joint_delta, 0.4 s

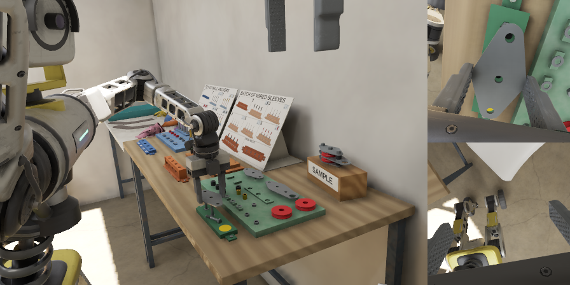R joints -22 147 49 78 -40 107 -148, 398 -242 1310, 0 0 -100, 0 -100 0, 110. L joints 106 63 -122 122 -93 71 -19, 358 259 915, 0 1 -100, 97 23 0, 58. Torso joints 432. Base. Camera 244 -584 1308, 15 95 -27, 98 -18 -9

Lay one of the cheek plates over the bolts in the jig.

L493498498498494494501490
